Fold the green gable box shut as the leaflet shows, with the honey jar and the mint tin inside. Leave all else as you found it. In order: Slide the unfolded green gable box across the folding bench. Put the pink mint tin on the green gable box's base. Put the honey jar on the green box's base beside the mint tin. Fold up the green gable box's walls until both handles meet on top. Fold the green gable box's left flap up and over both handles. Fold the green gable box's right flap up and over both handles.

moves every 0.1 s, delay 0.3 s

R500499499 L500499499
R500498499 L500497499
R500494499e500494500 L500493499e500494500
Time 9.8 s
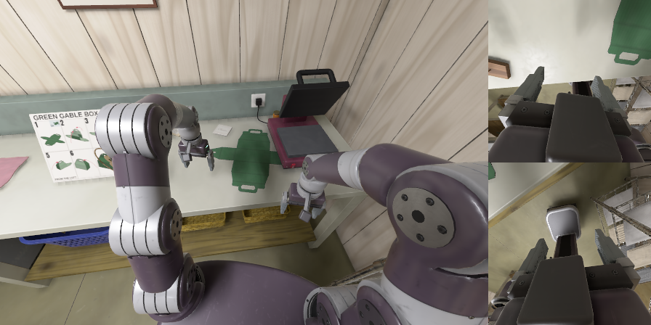C547 R546638319499600500599501483094e550536267 L455634366500600500599500484094e457543305

R500488498e500488500 L501488499e500488500
R500482498e500482500 L501482498e500482501
R500478499e500479500 L500478498e500479500
R501473499e500477498 L500473499e500478499
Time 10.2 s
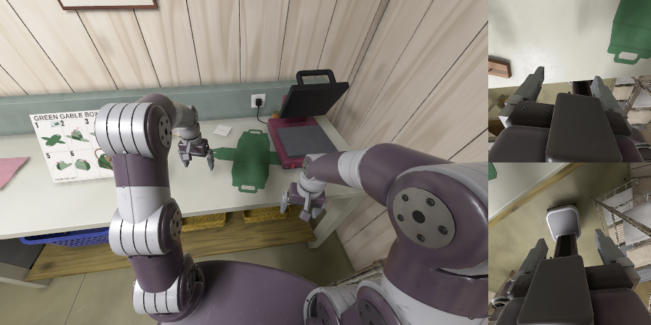C547 R546638319499600500599501483094e550536266 L455634366500600500599499484094e457544305

R501474499e500477498 L500474499e500478499
R500476499e500479499 L500476499e500478499
R500478499e500479500 L500477499e500478500
R500478499e500478500 L500478499e500479500
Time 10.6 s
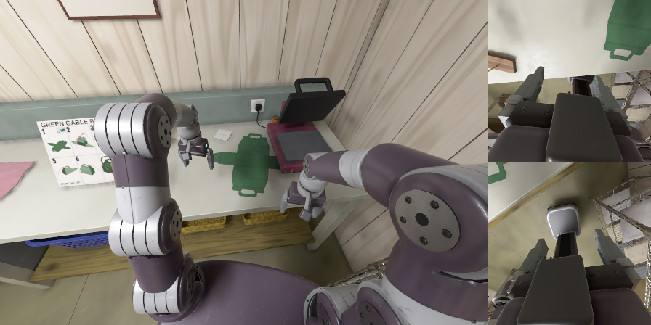C547 R546636318499600500599501483094e550536266 L455632366500600500599499484094e457544305

R500478499e500478500 L501478499e500479500
R500478499e500478500 L501478499e500478500
R500478498e500478501 L500478498e500479500
R500479498e500478500 L500478498e500479500
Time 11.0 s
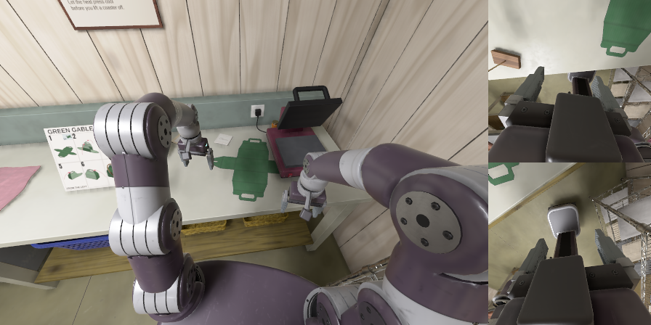C547 R546636319499600500599501483094e550537265 L455632366500600500599499484094e457544305

R500479499e500479501 L500478499e500479500
R500478499e500479500 L500478499e500479500
R501478499e500479500 L500478499e500479500
R501478499e500479500 L500478498e500479500
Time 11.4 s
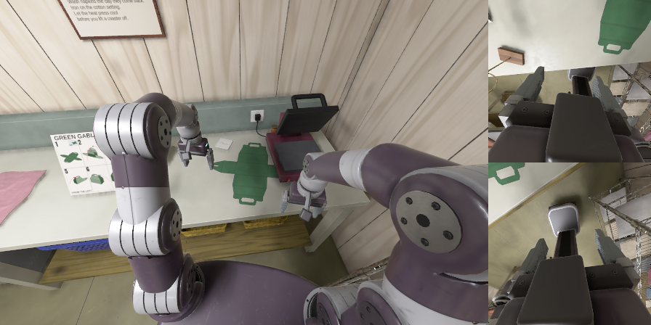C547 R546636318499600500599501483094e550536265 L455632366500600500599499484094e457544305

R500479498e500479501 L500478498e500479500
R500479498e500479501 L501479499e500479500
R500482499e500480503 L501482499e500481502
R500487499e500483504 L500487499e500484502
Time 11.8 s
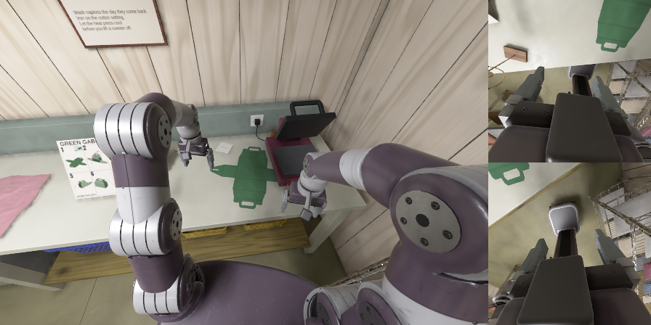C547 R546636319499600500599501483094e550537265 L455632366500600500599499484094e457544305

R500493499e500490502 L500493499e500491501
hold
hold
hold
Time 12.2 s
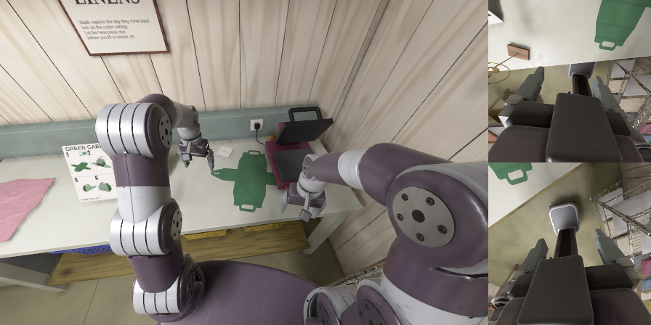C547 R546638319499600500599501483094e550536267 L455634366500600500599499484094e457544305

hold
R501500499 L501499498500500500460
R503503503 L504504498500503500460
R506508507501499500500 L508510498501507500460
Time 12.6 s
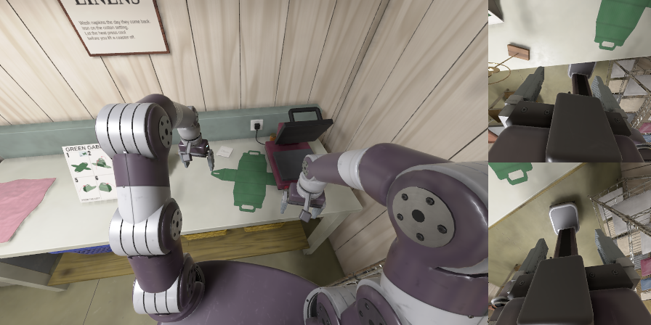C547 R546638319499600500599501483094e550535267 L455634366500600500599499484094e457543305

R510517515502499500500 L515521498501513499467
R515525523503498500500 L522531497501519498500
R520531531504497500500 L529540497502525498500
R522534535505497499500 L532545496502528498500
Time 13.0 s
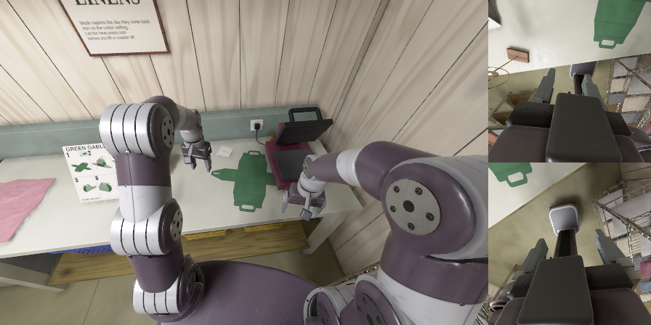C547 R548641321499600501599501484094e550536269 L457637365501600500597499477054e458543306

R523537536505497499500 L534547495502529497500
R524537536505497499500 L534547494502529497500
R523537535505498499500 L533546494503529497500
R523537535505498499500 L533546494503530497500
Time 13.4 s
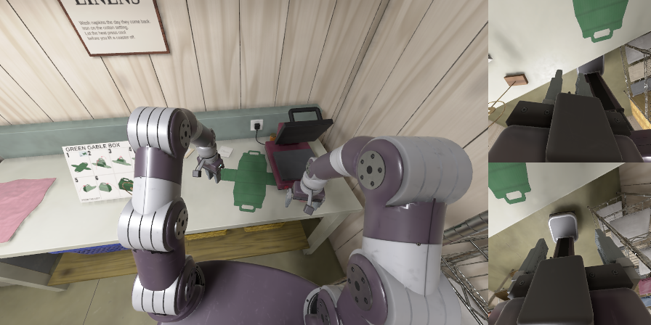C547 R556655335500600506599501488094e552543285 L469656364504600501582498443029e462549312

R523536535505497499500 L533546495502529497500
R523537536505497499500 L534548495502529497500
R523537536506497499500 L534547495503530497500
R522536535506497499500 L533546495503529497500
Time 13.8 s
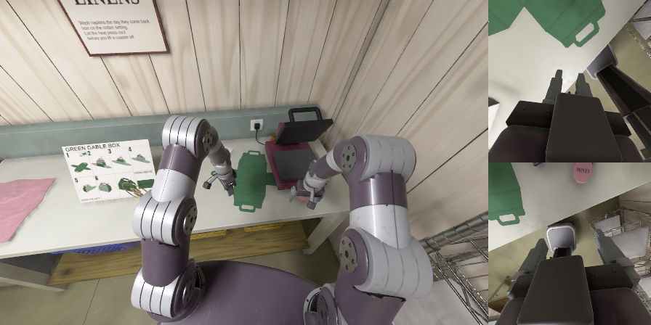C547 R566671351500599511600501492094e558556302 L483677362508600501550497413029e469560322

R520533532505498499500 L530542495502526497500
R517528527504498499500 L525536495502523497500
R512519519503498499500 L518525496502516498500
R507510512 L510515497501510498500
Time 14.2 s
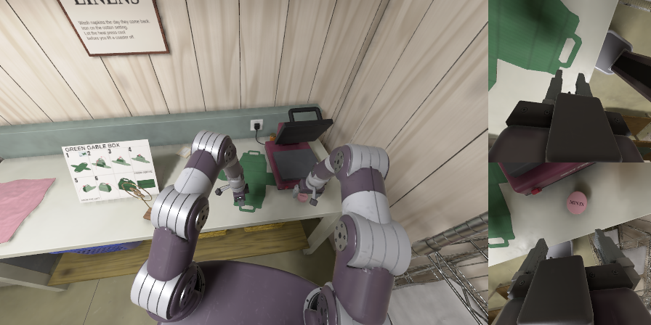C548 R575687366500599517600501496094e564573314 L497697360511599500509498400029e479576329

R502503505502500500500 L504506499
R500500500
hold
hold
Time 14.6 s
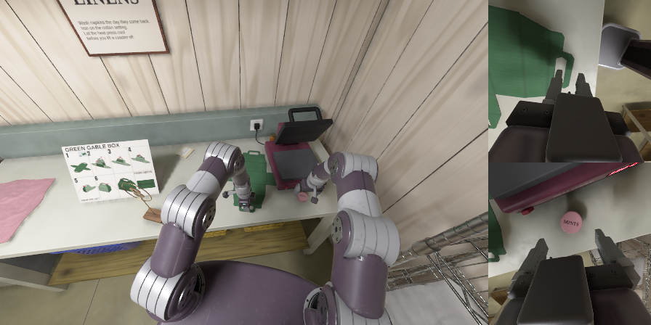C548 R580695374500598520600500498094e568584319 L504707359513599498488500401029e484587331

L500499499
hold
hold
R499498499 L499498498
hold
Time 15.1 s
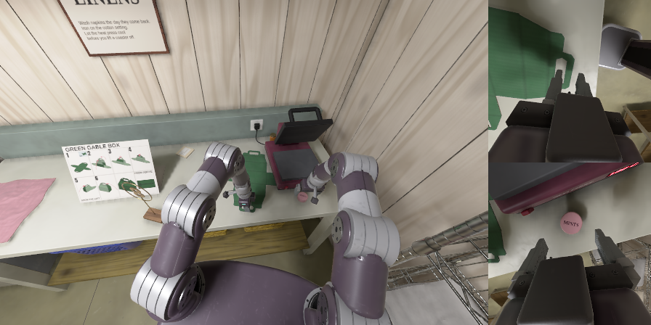C548 R580695374500598521600500498094e568585320 L504707359514599498488500401029e485588332

hold
hold
R500502500500500500492 L499505500
R500507502 L498511500
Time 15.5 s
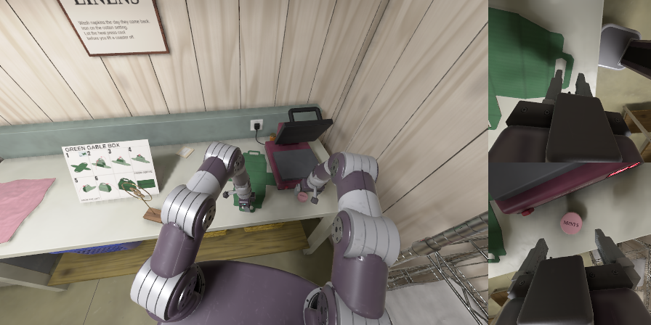C548 R580695374500598521600500498094e568585319 L504707359514599498488500401029e485587331

R501515505 L497516500
R501522507 L497517500
R502526508 L498514499
R502527508501499499500 L499508499501500500479
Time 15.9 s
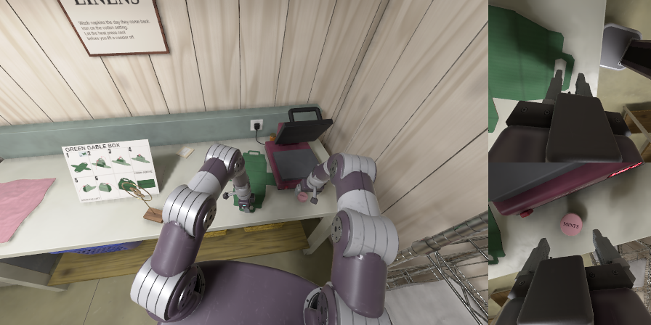C547 R581697375500598521600500498086e568586320 L504710359514599498488500401029e485590332

R501523506
R500518504
R500512503500500500500 L500502500500500500500
R499506501500500500460
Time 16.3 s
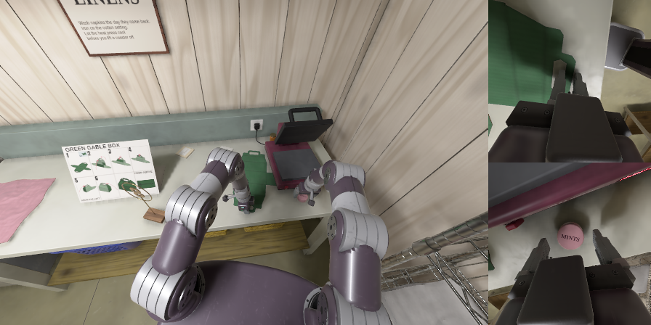C547 R582709379500598521600500499086e569598323 L503715359514599499488500401014e485595333

R499502499 L497501500
L494501500
L490501499
L487501499
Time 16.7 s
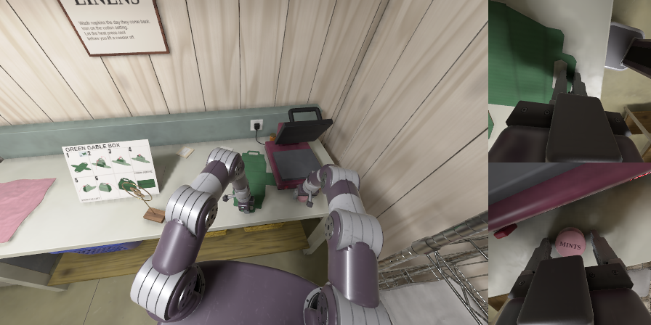C547 R582713380500598521600500499063e569604325 L503715359514599498488500401014e485595334

L487501499
R499499500500500500490 L490501498
hold
hold
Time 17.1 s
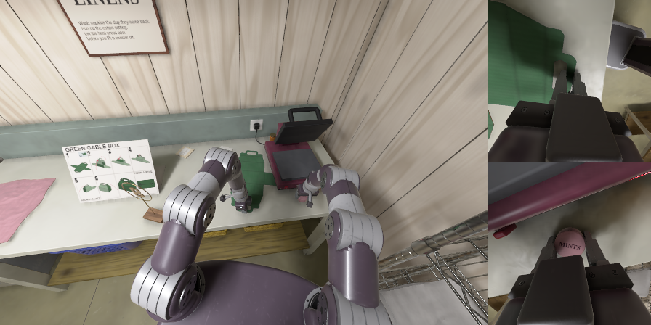C547 R582713380501598521600500499054e569604325 L499715360514599499488500401014e482594334

R499499499
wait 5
R498499499
hold
hold
hold
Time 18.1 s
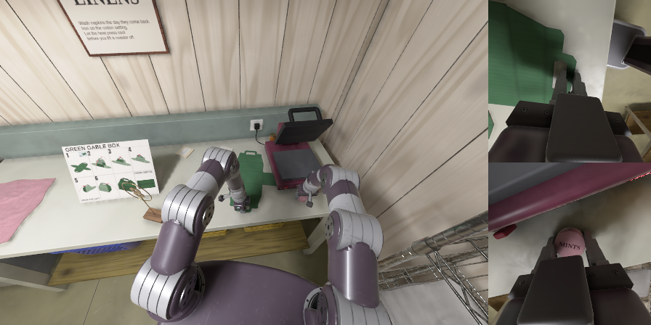C548 R582713380500598521600500499054e569604325 L498715359514599499488500401014e481594334

R499497499 L494501498
R499493498 L489501497
R499487498 L482501495500501500500
R498482497 L475501493
R498478497 L469501491500502500500
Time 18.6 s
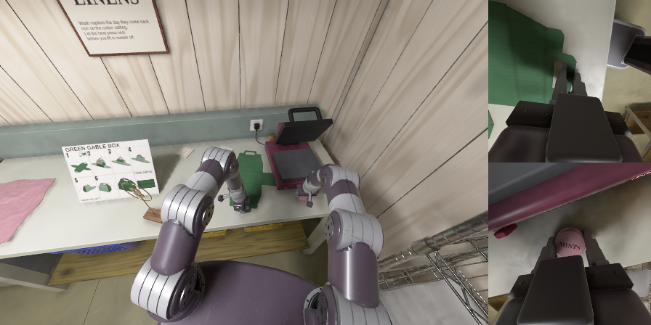C548 R581713380500598521600500499054e569604324 L497715359514599499488500401014e480594334

R496478496 L467501488
R492480496500499500500 L468501483500502501500
R487484496500498500500 L471501480500502501500
R481489495500497500500 L478501476
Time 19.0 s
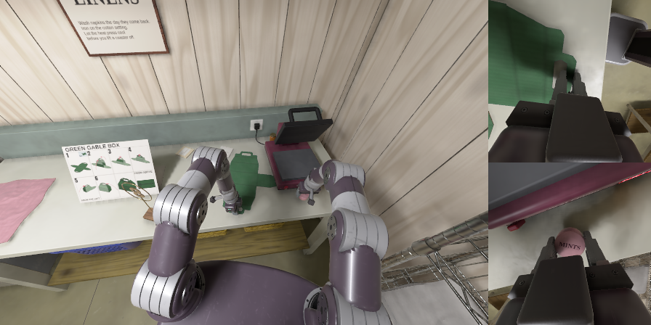C548 R581705379500598521600500499054e569598323 L487715357514599498485500401014e474593334

R477493494500497500500 L485501473500501500500
R476494494500497500500 L495501469
R476494494500497500500 L505501467
R476494494500497500500 L512501467
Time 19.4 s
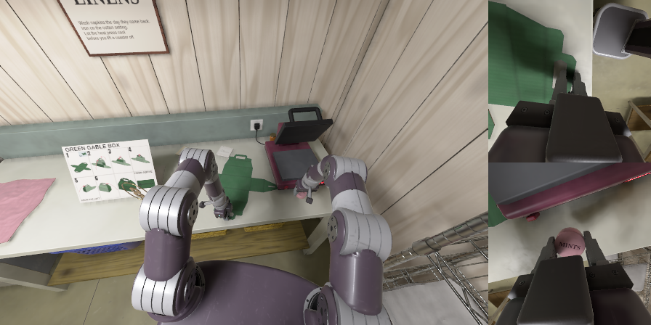C548 R575700377500598521600500502054e566590322 L476715348514599498484501401014e466591331

R476494495500497500500 L516501466
R476495494500496501500 L520501467500499500500
R476494494500496501500 L523501470
R476494494500497500500 L522500475499499499500
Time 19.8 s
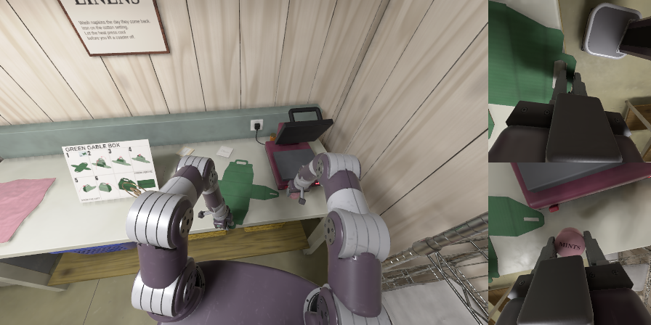C548 R565698375500598521600499506054e560587321 L479715335513599498483501401015e468590322

R475495495500497500500 L518499480
R472497496500496500500 L512499486
R469497498500495500500 L508499491500500499514
R465499500500494500500 L504499496
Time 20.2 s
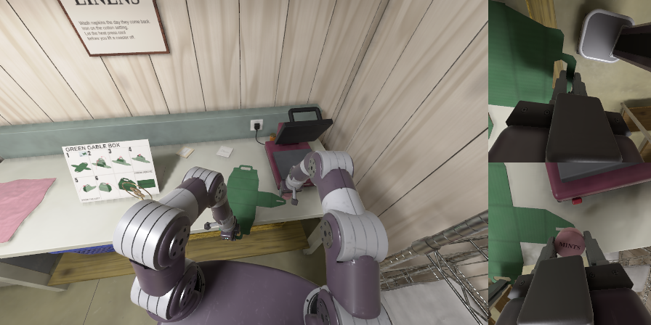C547 R554695374498598521599499511054e554584321 L487716324513599498485500401014e474591312

R460501501500492501500 L501499498500500500500
R457503502500492501500
R456503503500492500500
R456503504500491500500 L500494499
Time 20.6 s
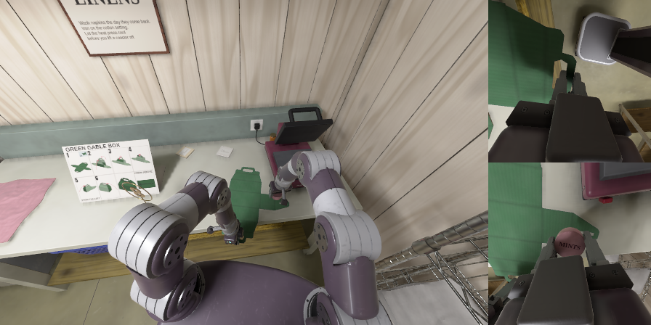C547 R540695373497598521598499519054e546583320 L490716321514599498485500401014e476591308

R456503504500491501500 L499487499
R456503503500491501500 L494478501500497501500
R455503503501491501500 L486471504500492502533
R456504504501491500500 L475468508500486503500
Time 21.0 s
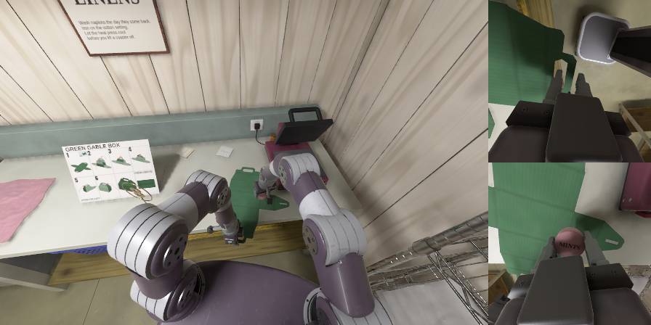C548 R521697375494598519595499532054e535587320 L490714321514599498485500401028e477590307

R457503504500492500500 L466469511499481505500
R461503503500493501500 L463473511499480506500
R467503503501493501500 L466479510499481505500
R476501502501495501500 L474485507500485504500
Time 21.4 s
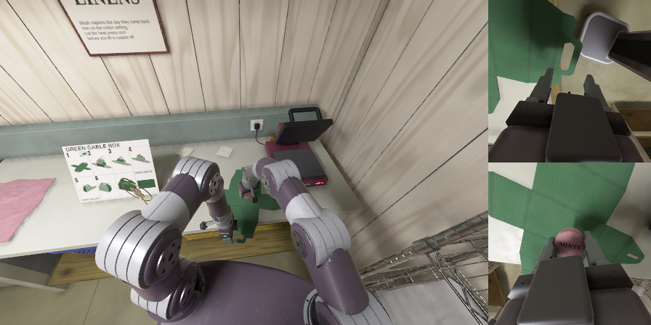C547 R502699378492598518590499544054e524593320 L482701324511599500501500400061e473578309

R486500500500497500500 L484491504500491503500
R495499499 L494496500500496502500
hold
L500499499
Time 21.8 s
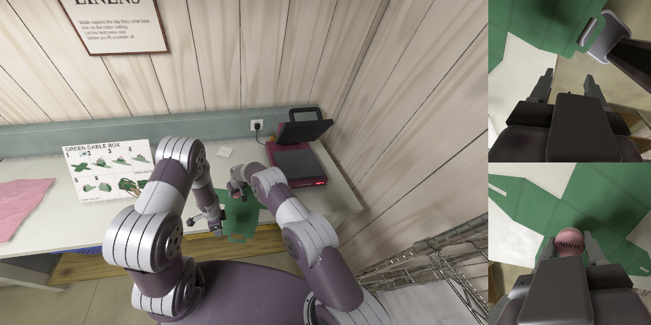C548 R489700379490598518586499552054e518600319 L470693328505600501525500403061e466567314

hold
hold
hold
hold
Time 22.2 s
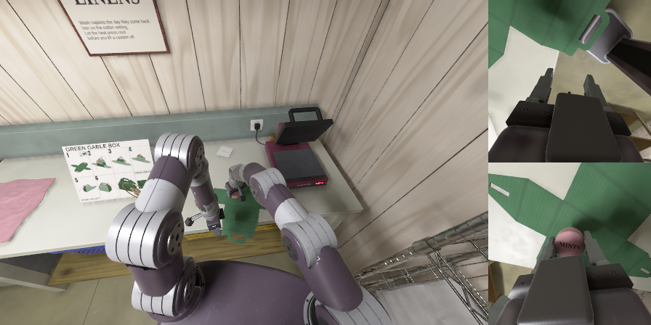C547 R488700379490598518585499552054e517601319 L469693328504600501527500404061e465566315

R502499499
R503499499
hold
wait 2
R501502499 L498499498500498500500
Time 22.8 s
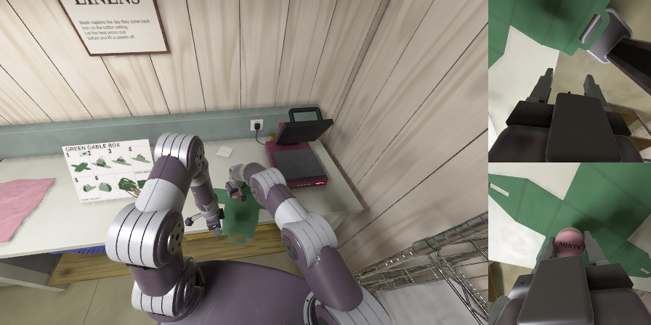C548 R488700379490598518585499552054e517601319 L469693328503600501527500404061e465566315

R502507500 L495498498500495500500
R502514502500500501500 L489496498500491500500
R502519502 L483494497500487500500
R502520501 L478493496500483500500
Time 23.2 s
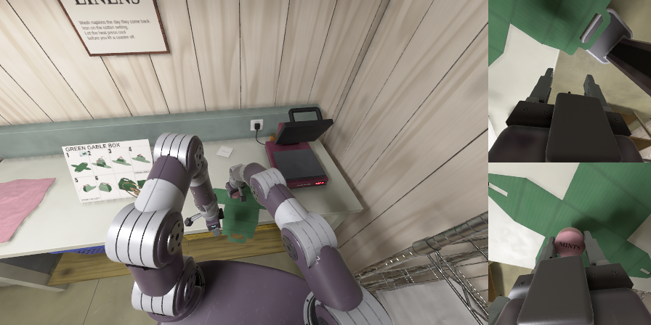C547 R489701379490598518585499552054e517602319 L468693328504600501529500404061e465566315

R501517501 L475493495500481501500
R501512500 L474493495500481501500
R501507499501500500525 L474493495500481500500
L475492494500480500500
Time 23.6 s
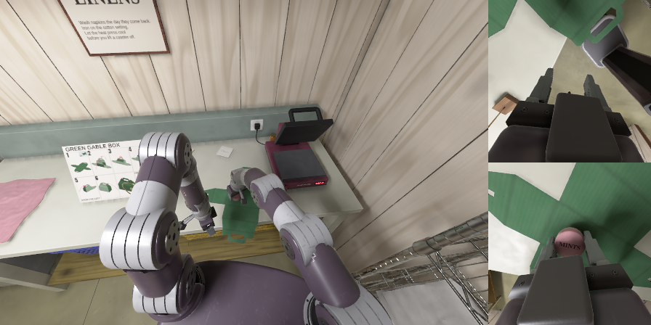C548 R489710380489598517585500552054e517609320 L460690327504600502548500412061e459564314

L475492493500480501500
L476492492500481501500
L477493491499481501500
R501495499 L478493489499481500500
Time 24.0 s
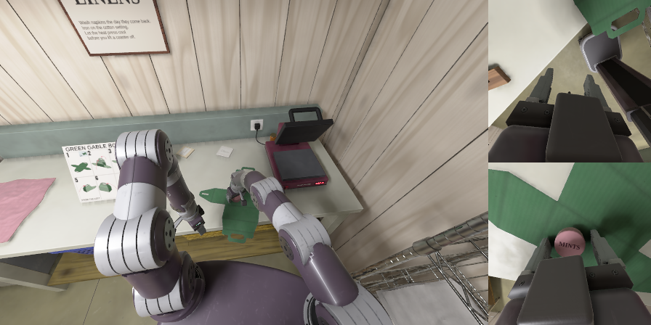C548 R489713381489598518585500552079e517613320 L449687325503600503572500430061e450561312

R501489499 L478493487500481500500
R501480497 L478492487500480501500
R502472494 L479492486500480501500
R505469486499499500500 L479493486500481501500
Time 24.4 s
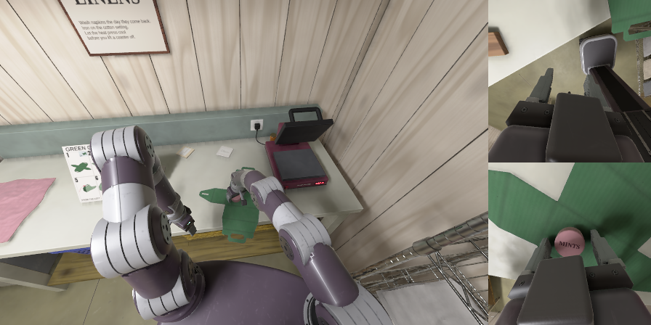C548 R489711381489598518585500552079e518613320 L438684321502600503589499454061e442558309

R509472476498498499515 L480493486500481500500
R512477463497496498500 L482493485500481500500
R515482452496495497500 L482493483500481501500
R517486446495495496500 L483493482500481501500
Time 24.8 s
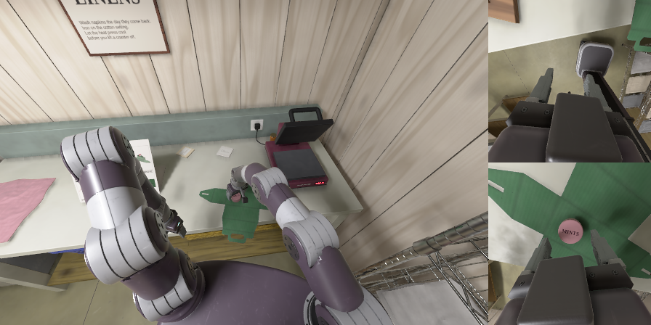C547 R491700377489598517585500553079e518601319 L429681316501600504598500481061e436555304

R518488444495495496500 L485493480499480500500
R518489443495495497500 L485494481499480500500
R518489444495495497500 L486495481500481500500
R517490448495496497500 L487494483500483501500
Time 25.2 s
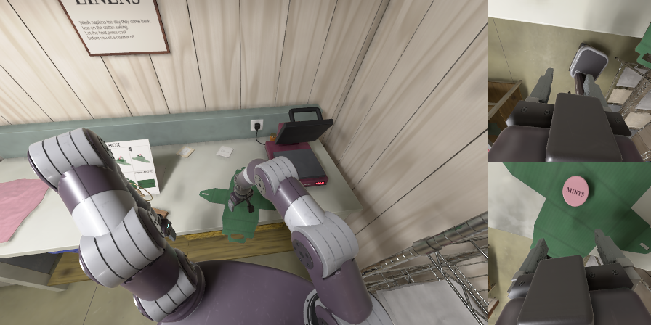C547 R497693357492599512581499558094e519583313 L421678310500600504599500511061e430552298

R515491455495497497500 L489494485500485501500
R511493467496497498500 L492496489500490500500
R506496480 L496498493500494500500
R503498491499499499500 L499499497499497500500
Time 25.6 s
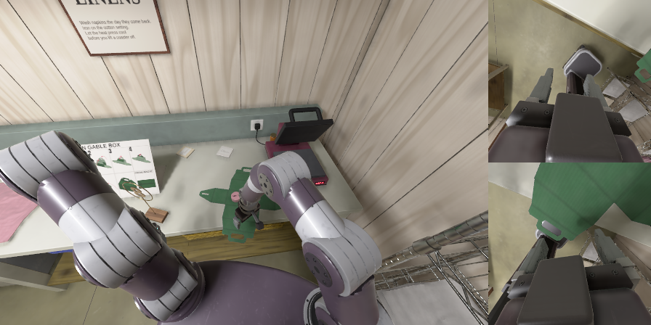C547 R504689335496600506577500563094e521571305 L415676302499600504593500537061e426550293

R502499497 L500499499
hold
hold
hold
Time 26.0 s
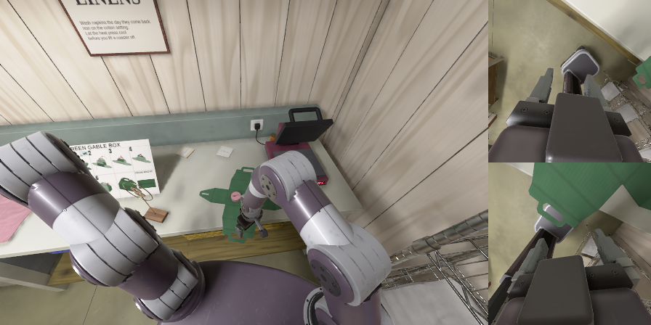C547 R506688328497600504576500565094e521567301 L413675300499600503589500545061e423549291

hold
hold
L502500499
hold
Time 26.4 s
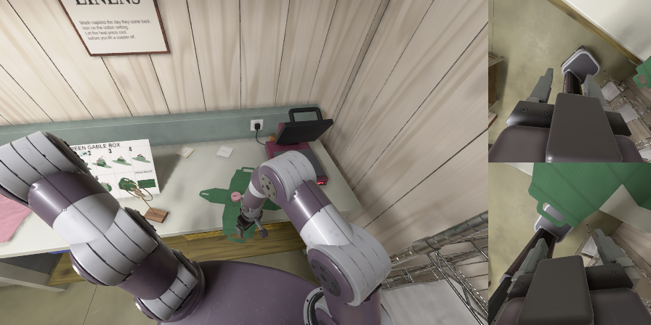C547 R506688327498600503576500565094e521567301 L413675300499600503589500545061e423549291

L501499499
hold
hold
B501501496
B505503484
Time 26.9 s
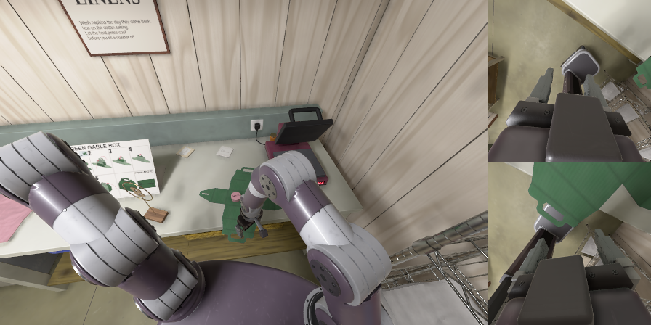C547 R506688327498600503576500565094e521567301 L413675300499600503589500545061e423549291

B510505467
B515507452
B519508440
B521509434
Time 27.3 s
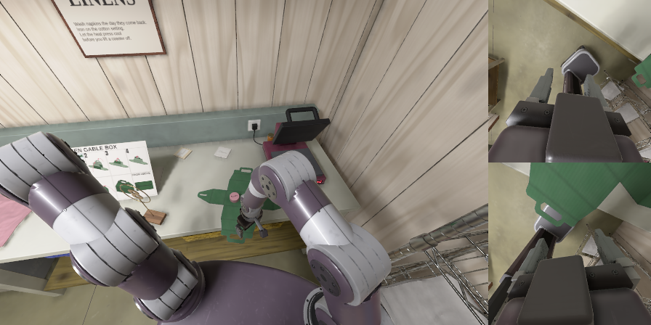C547 R506687328498600503576500565094e520567302 L413675301499600503589500545061e423549291

B521510433
B519509438
B516507448
B512506461
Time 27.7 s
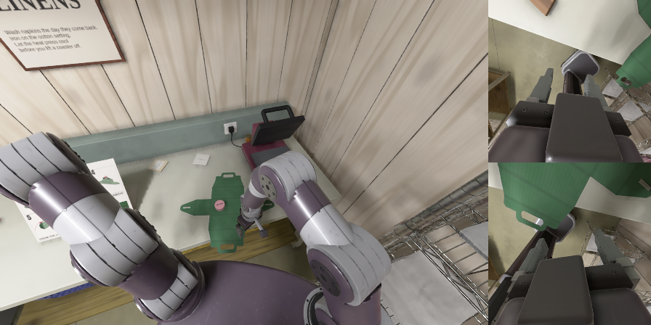C547 R506688327498600503576500565094e520567300 L413675300499600503589500545061e423549288

B506504477
hold
B500500499
B501500499
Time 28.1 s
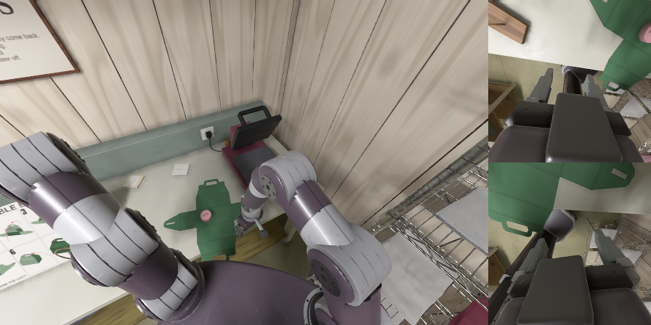C548 R506688327497600503576500565094e520567300 L413675299498600503589500545061e423549289

B501500496
B502501494
B502501493
B503501492
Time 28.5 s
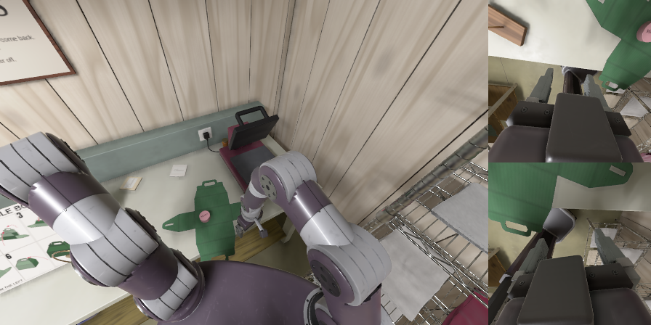C547 R506688328498600503576500565094e521567302 L413675300499600503589500545061e423549292

B503502490
B504502488
B504502487
B504502487
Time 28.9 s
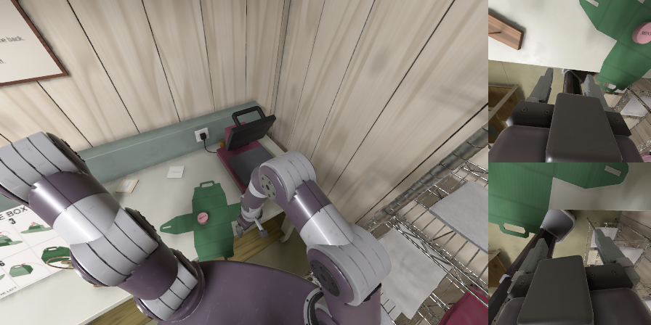C547 R506688327498600503576500565094e521567301 L413675300499600503589500545061e423549291

B504502486
B504502485
B505503484
B505503483
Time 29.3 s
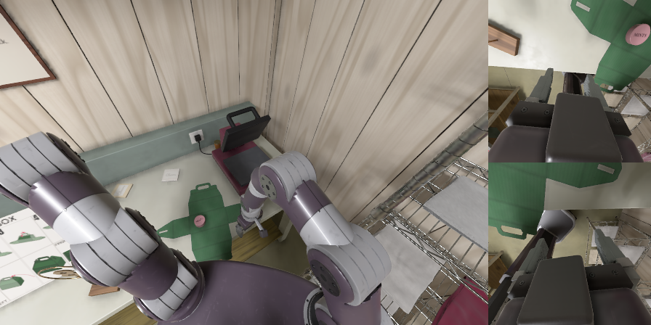C547 R506688327498600503576500565094e521567301 L413675300499600503589500545061e423549291

B505503482
B505503482
B506503483
B506502483
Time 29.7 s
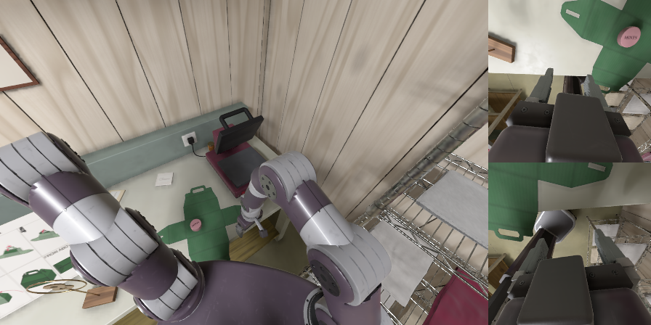C547 R506688327498600503576500565094e521567301 L413675300499600503589500545061e423549291

B505502482
B505503482
B505503483
B505503483
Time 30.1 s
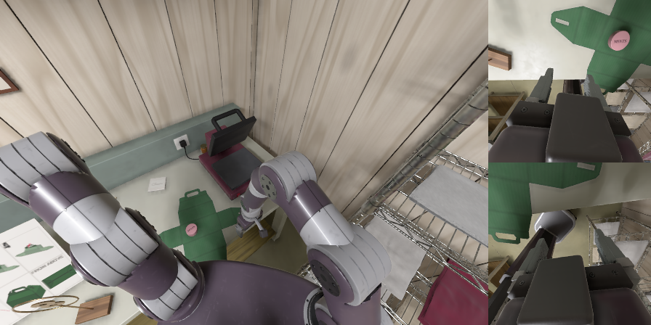C547 R506688327498600503576500565094e521567301 L413675300499600503589500545061e423549290

B505502484
B505502485
B505502486
B504503486
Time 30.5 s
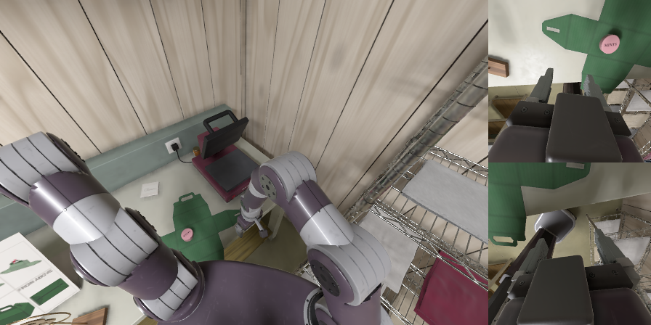C547 R506688327498600503576500565094e521567301 L413675300499600503589500545061e423549291

B503502487
B503502489
B503502490
B503501491
